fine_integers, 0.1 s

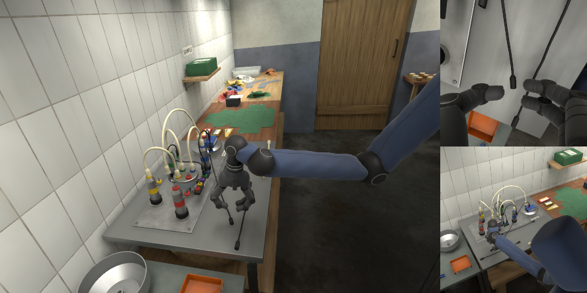R 810 -406 68, 14 -3 -99, -98 11 -14, 27, tips 0 -26 159, 15 24 160, -15 24 160. Base. Camera 883 288 701, -8 -88 -47, -98 15 -12
80960,-40562,6788,-20301,22839,-1806,2746,0,-2617,15865,1517,2408,16041,-1517,2351,16030,0,0,0

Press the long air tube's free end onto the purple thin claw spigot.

81410,-41313,4552,-21468,22241,-1235,2345,0,-2526,15853,1517,2220,16042,-1517,2159,15980,-12,1,-2
